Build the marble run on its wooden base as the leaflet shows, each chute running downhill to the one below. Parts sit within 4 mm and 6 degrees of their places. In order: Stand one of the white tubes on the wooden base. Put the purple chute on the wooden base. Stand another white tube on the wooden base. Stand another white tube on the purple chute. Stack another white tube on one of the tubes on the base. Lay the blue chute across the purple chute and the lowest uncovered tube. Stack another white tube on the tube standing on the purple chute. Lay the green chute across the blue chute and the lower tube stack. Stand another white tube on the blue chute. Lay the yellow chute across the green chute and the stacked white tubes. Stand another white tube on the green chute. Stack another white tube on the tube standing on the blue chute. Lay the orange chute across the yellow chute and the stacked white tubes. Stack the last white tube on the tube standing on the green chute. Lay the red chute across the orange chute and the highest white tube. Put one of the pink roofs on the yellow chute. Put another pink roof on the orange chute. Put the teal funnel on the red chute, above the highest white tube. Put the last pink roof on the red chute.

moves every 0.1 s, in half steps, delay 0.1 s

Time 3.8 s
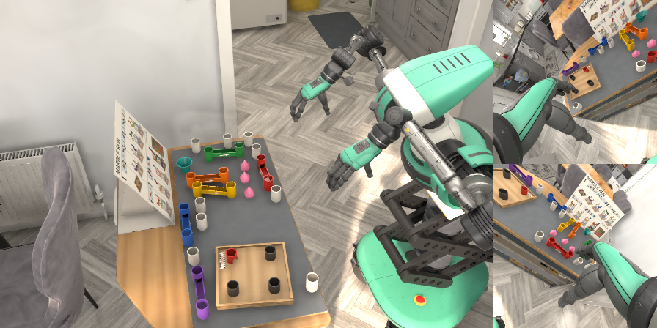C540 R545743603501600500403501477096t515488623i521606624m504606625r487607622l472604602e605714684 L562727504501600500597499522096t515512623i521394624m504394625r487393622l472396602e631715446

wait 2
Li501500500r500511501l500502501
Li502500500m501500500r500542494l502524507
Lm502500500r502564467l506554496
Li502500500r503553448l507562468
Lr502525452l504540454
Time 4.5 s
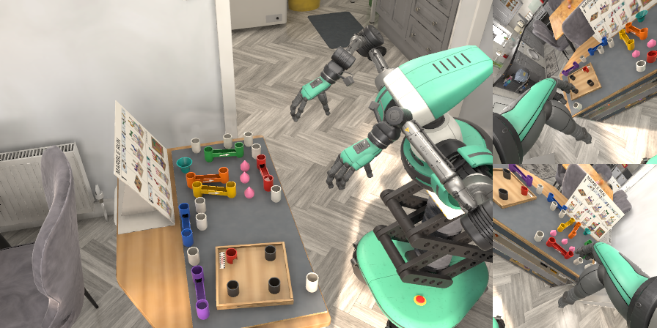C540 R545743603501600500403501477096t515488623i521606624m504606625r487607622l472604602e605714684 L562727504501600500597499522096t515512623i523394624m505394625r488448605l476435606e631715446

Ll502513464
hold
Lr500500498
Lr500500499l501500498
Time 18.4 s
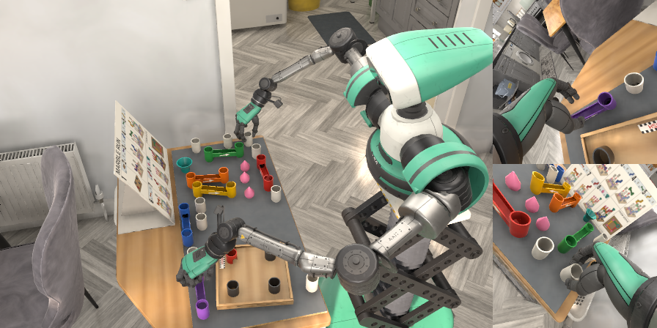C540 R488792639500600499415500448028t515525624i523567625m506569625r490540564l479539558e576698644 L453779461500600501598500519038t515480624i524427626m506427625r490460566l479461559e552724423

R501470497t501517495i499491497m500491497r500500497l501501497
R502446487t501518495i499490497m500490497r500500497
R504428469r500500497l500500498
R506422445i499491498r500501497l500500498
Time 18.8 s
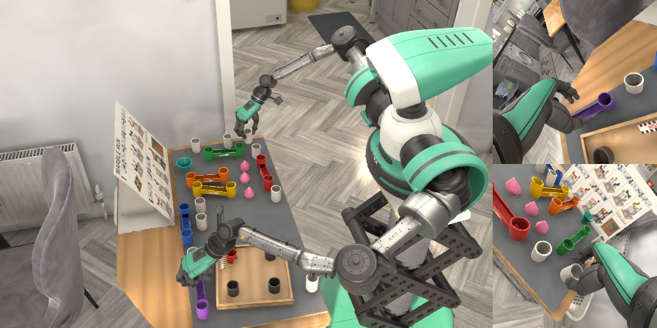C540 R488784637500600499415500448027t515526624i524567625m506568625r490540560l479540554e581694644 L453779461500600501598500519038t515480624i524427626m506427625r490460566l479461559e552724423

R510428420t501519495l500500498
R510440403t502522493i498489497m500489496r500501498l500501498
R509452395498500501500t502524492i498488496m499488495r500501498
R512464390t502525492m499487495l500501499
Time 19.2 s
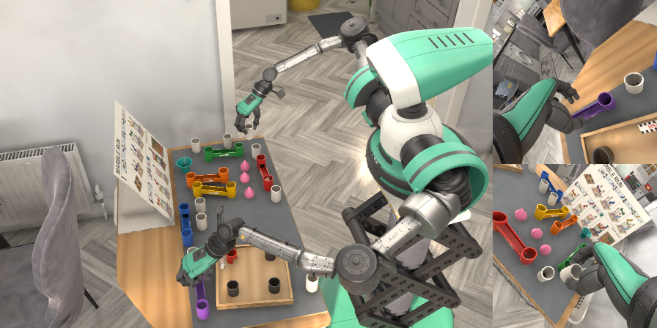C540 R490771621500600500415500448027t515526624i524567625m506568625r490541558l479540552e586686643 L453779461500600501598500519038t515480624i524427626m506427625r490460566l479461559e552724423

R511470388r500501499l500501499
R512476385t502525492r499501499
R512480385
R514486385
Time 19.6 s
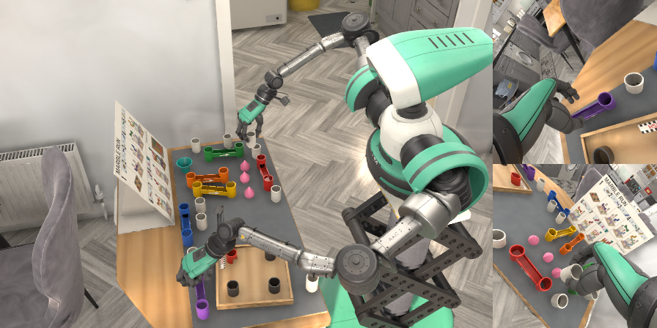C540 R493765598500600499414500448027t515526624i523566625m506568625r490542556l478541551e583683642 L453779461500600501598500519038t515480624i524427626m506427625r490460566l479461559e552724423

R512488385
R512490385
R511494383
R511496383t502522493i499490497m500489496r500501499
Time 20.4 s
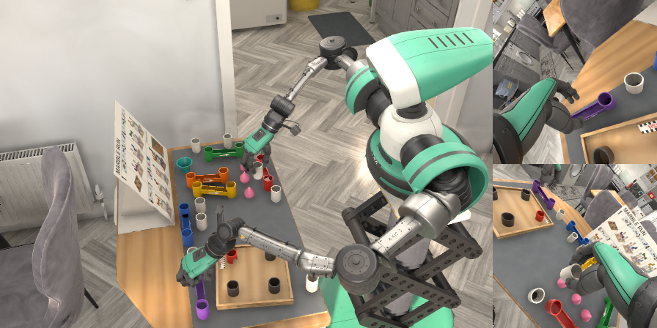C540 R499762552500600499415500448027t515526624i524566625m506568625r490543556l478541551e560712638 L453779461500600501598500519038t515480624i524427626m506427625r490460566l479461559e552724423

R513504383t501517496m500491497e414594425
R514508385e420588412
R514508385t501518495e425576402
R514510385e433564395
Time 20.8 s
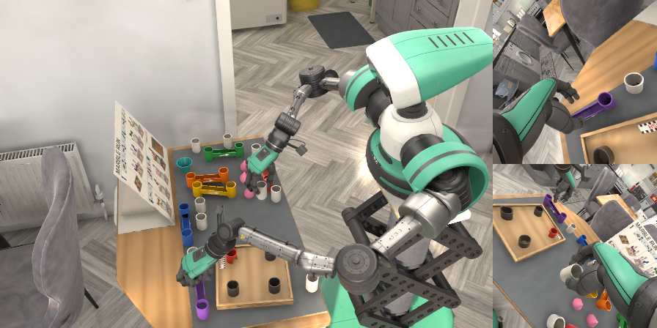C540 R501763528500600500415500448027t515525625i524566625m506568625r490543556l478541551e543730621 L453779461500600501598500519038t515480624i524427626m506427625r490460566l479461559e552724423

R514512385e440552392
R513516389500500500500t502520494m500490496
R514520395t502522493i498490497m500489496
R511526413t502524492i498489496m500488495
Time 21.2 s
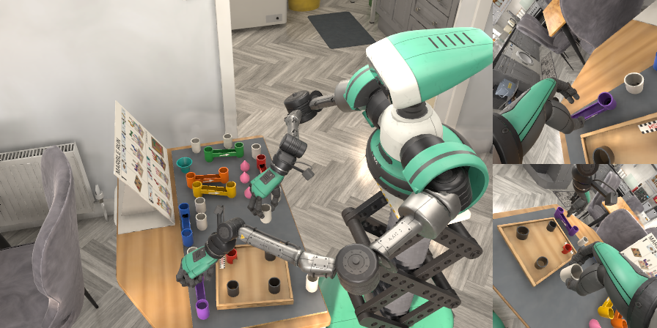C540 R504766505501600500415501448027t515526624i524566625m506568625r490543556l478541551e533739599 L453779461500600501598500519038t515480624i524427626m506427625r490460566l479461559e552724423

R509530435501500502500t502525492i498488496m499487495
R505530466
R502524489
R501514502t502518495i499492498m500491497
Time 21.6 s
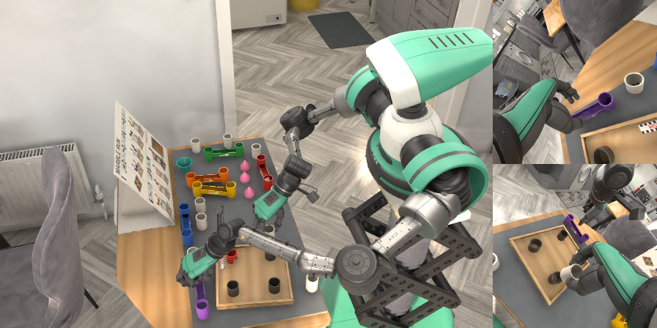C540 R506772494500600501414500448026t515526624i524566625m506568625r490543556l478541551e532743590 L453779461500600501598500519038t515480624i524427626m506427625r490460566l479461559e552724423

hold
R501500502
Rt501518495
R500502500 L500502500
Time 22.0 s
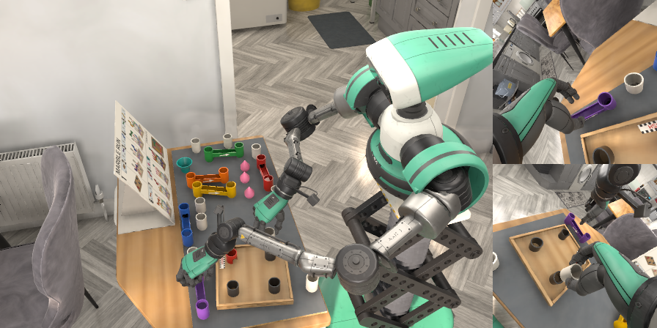C540 R506773494500600500415500448027t516526624i524566625m506568625r490543556l478541551e532743591 L453779461500600501598500519038t515480624i524427626m506427625r490460566l479461559e552724423

R502512499501500502500 L500514500
R504522499 L498528501
R505526496503500501500 L498544501501500502500
R503524497 L498552501
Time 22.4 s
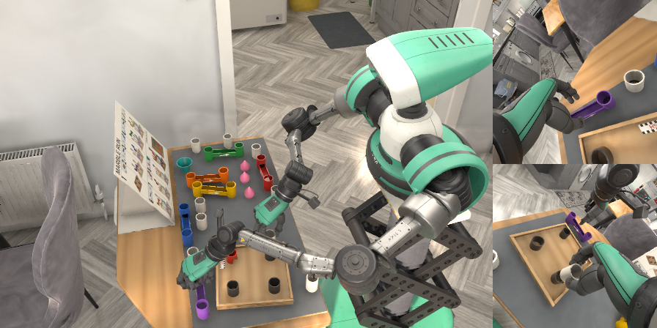C540 R506777494499600501414500448027t516526624i524566625m506568625r490543556l478541551e533744591 L453784461500600501598500519038t515480624i524427626m506427625r490460566l479461559e552726425

R502522499 L500552500
R501518502e502500506 L500542500t500498500i500503500m500503500
R501516502e501498504 L500528500t500495500i500505500m500505500
R500512500 L501516502i500505500
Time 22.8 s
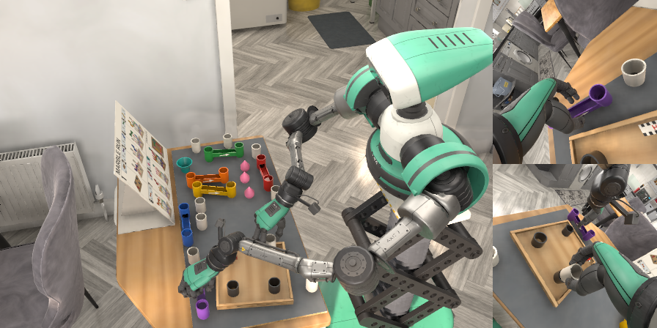C540 R506781494499600501414500448027t516526624i524566625m506568625r490543556l478541551e534745591 L453793461500600501598500519034t515478624i524429626m506429625r490460566l479461559e553730427

R500512500 L501506502t500496500i500505500m500505500
R500510500 Lt500496500i500505500m501505500
Li500505500m501505500
Rt501521494i498490497m500490496 Lt500496500i500506500m500505500
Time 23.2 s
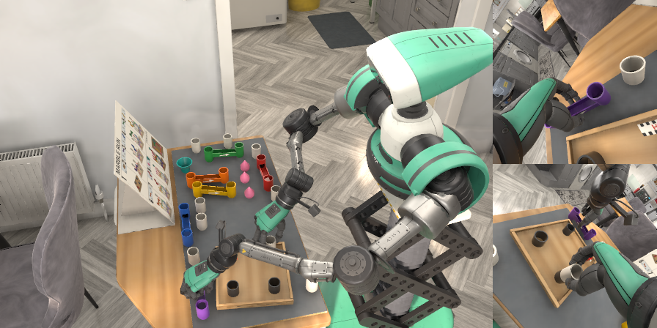C540 R506782494499600501414499448027t516526624i524566625m506568625r490543556l478541551e534745591 L453794461499600501598500519024t515474624i524435626m507435626r490460566l479461559e553730427

Rt502523493i498489497m500488496 Lt500501500i500503500m499500500
Rt502526492i498488497 Lt500491498i499504499m499504498r500500499l500500499
Rm499488496 Lt501480494i499508497m500508496r500500497l500500498
Lt502473491i498511496m500512495l501500497
Lr500500497
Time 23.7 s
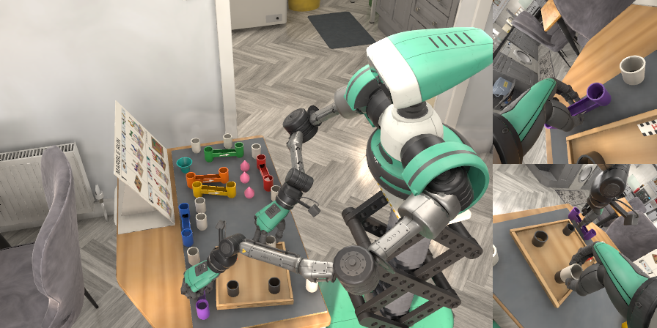C540 R506782494499600501414500448026t516526624i524566625m506568625r490543556l478541551e534745591 L453794461499600501598500519021t515472624i524437626m506436625r490460565l479461558e553730427

Li498513496m499513495r500500497l501499497
Rt501520495i499491498m500491497 L500500500
Rt500507499i500497499m500497499 Lr500500497l500500498
R500504500t500499500i500501500m500501500 Lt503475491r500500497l500500498
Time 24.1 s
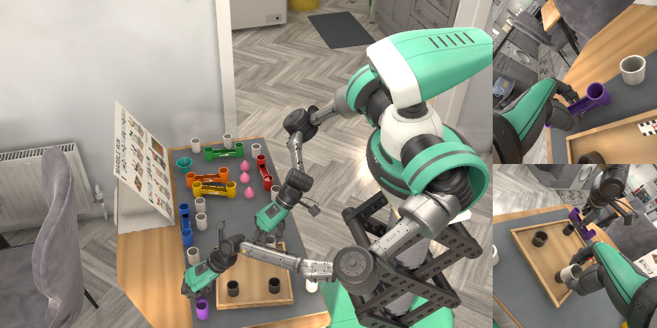C540 R506782493499600501414499448027t515525625i524566625m506568625r490543556l478541551e534745591 L453794461499600501598500519020t515472624i523437626m506437625r490460561l479460555e553730427

Rt500499500
R501502502t500499500i500502500m500502500 Lr500499497l500499498
Rt500498500i500503500m500502500
R500496500t500495500i500507500m500506500r500499501l500499501
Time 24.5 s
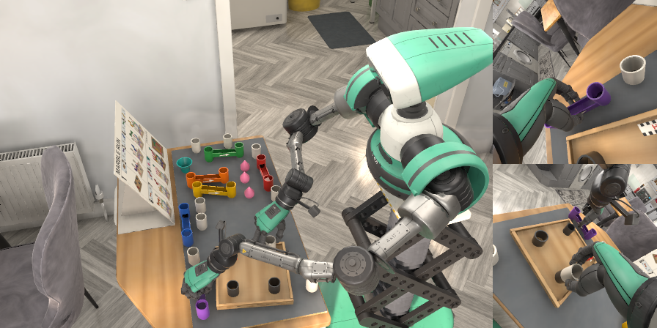C540 R506782494499600501414500448032t515523625i524569625m506570625r490543556l478541551e534745591 L453794461499600501598500519020t515472624i523437626m506437625r490459558l479460552e553730427

R500486500t500493499i500508500m500507500r500499502l501498503 Lr500499499l500499499
R500474500t500495500i500506500m500505500r500500505l501498505
R494460502r500499504
R486452507500498500500t500499500i500502500r500499507 Lr500499499l500499499
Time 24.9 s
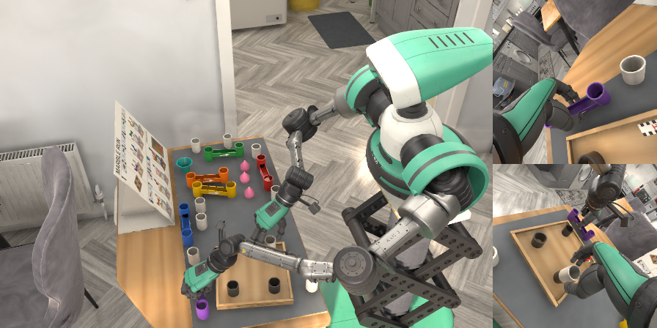C540 R506778494499600501414500448045t515517624i524576625m506577625r490542560l479539555e533744591 L453794461499600501598500519020t515472624i523437626m506437625r490459557l478459552e553730427

R463458522500486500500i500501500m501501500l500500502 L500490500
R441472538500476500500r500499505 L503478501
R424482548500468500500r500500502l500500502 L510458509500502500500
R419488552497462499500 L522444520500506500500e506478475
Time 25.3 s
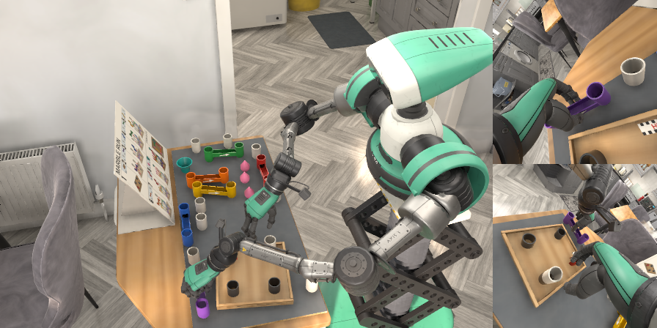C540 R495771500499600502423500436046t515516624i524577625m507577625r490540566l478539557e532738598 L454790461499600501598500519020t515472624i523437626m506437625r490458556l478458551e553729426

R419494552497460499500l500500502 L540432530500508500500
R419496552497462499500 L556432539499510498500
R419500552499462498500 L564436547499512498500
R417502553500462500500l501500501 L565442551500512500500
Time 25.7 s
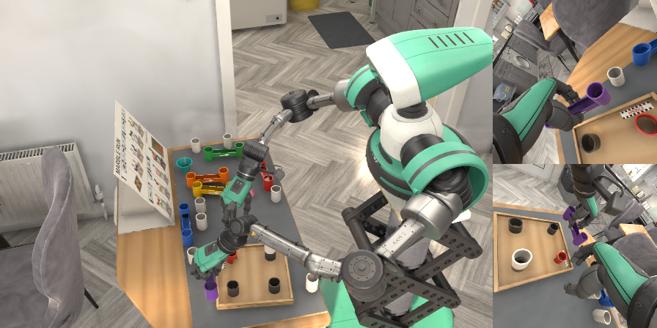C540 R479771510500600500443500418046t515517624i524577625m507578625r490540566l478539559e532732605 L464777469499600500599501512020t515472624i523437626m506437625r490458556l478458551e556725419

R419504552498460501500 L559454547499510498500
R419506552498460501500 L552470539499508498500e506488487
R421512552500460500500 L538492529
R422516549500462500500 L523514517
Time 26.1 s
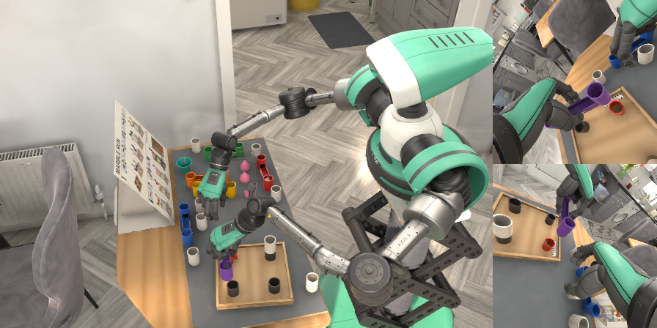C540 R462772521500600499468500405046t515517624i524577625m507578625r490540566l479539560e528729601 L474770477499600500600501507020t515472624i523437626m506437625r490458556l478458551e558723416

R434522542500468500500 L511522507
R446524534500478500500 L503520503
R468524522503488501500
R487522511
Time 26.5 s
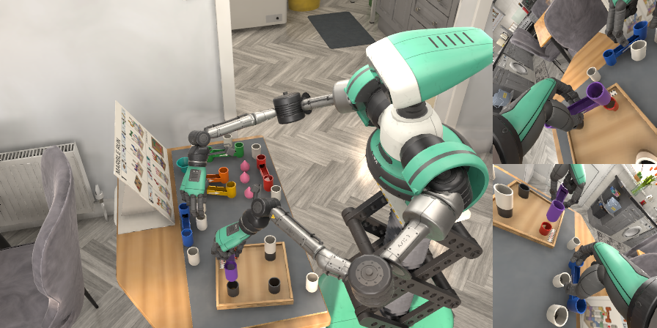C540 R451777527501600499485499401046t515517624i524577625m507578625r490540566l479539560e524728592 L476774478500600500600500507020t515472624i523437626m506437625r490458556l478458551e559725416

R497512503 L502500499
hold
R500500500500500500500
L500498500
hold
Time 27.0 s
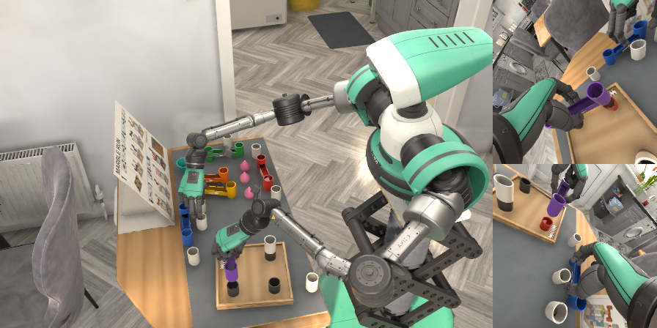C540 R450779528501600500486500401046t515517624i524577625m507578625r490540566l479539560e524728591 L476774478500600500600500507020t515472624i523437626m506437625r490458556l478458551e559725416

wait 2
R501514497 L501516502501502502500
R501532497 L503534503501502504500
R501548497 L503538501
R500550500t500503500i500497500m500498500 L502528499
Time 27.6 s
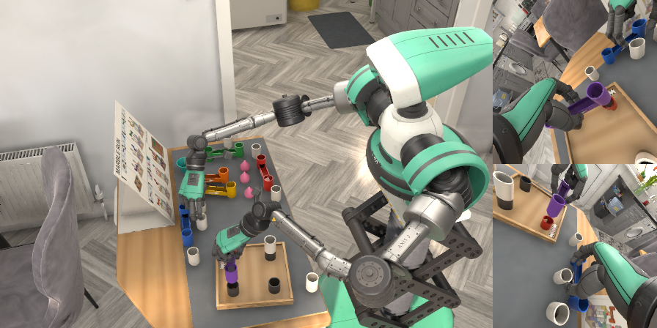C540 R450783527501600500486500401046t515517624i524577625m507578625r490540566l479539560e524730590 L476779478499600501600501506020t515472624i523437626m506437625r490458556l478458551e560728416

R500542500t500505500i500495500m500495500 L500520500
R500528500 L503518501
R501514502t500504500i500495500m500495500 L500514500
Rt500504500i500495500m500496500 L500512500
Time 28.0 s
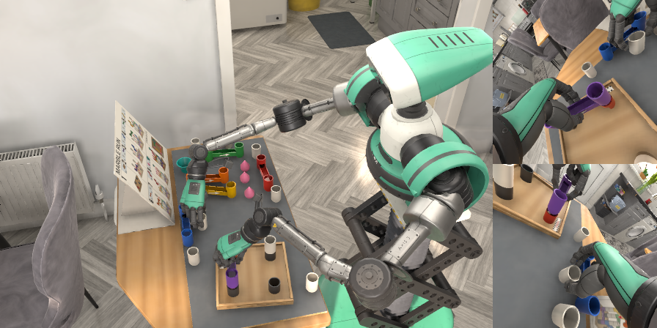C540 R450791527501600500486500401037t515521624i524573625m507573625r490540566l479539560e525732588 L476783478498600501600502506020t515472624i523437626m506437625r490458556l478458551e560729417

R500500500i500495500m500496500 L500512500
Rt500504500i500495500m500496500 L501510502
Rt500499500i500495500m500495500
Rt499500500i500499500m499500500
